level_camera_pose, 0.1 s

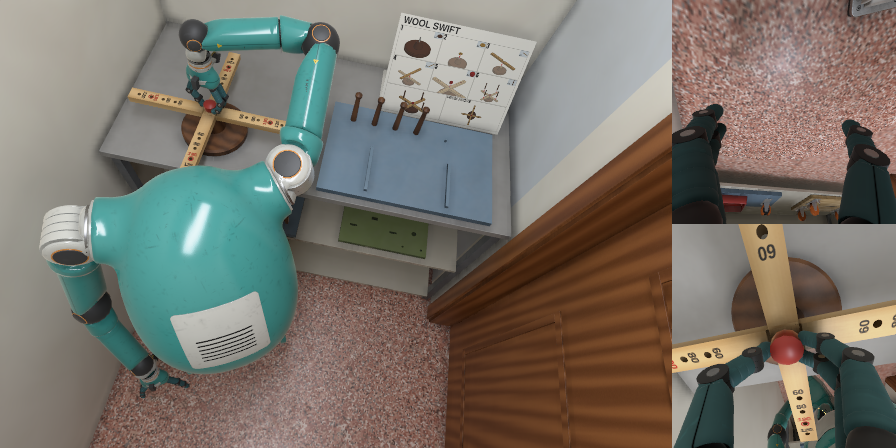R -260 956 821, -2 100 -1, 94 1 -33, 25, tips 0 -20 145, 12 23 146, -12 21 146. L -429 1640 102, 10 96 -25, 99 -7 16, 126, tips 0 75 145, 12 -74 147, -12 -74 147. Base. Camera 1873, 10 90 43, 99 -11 0
R435739455498600499594501467025t500500500i500500500m500500500 L393910276510596475599493516126t500500500i500500500m500500500 B500500500

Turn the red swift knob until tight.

R435739455498600499570501429010t500528485i500476491m500477491 L393910275
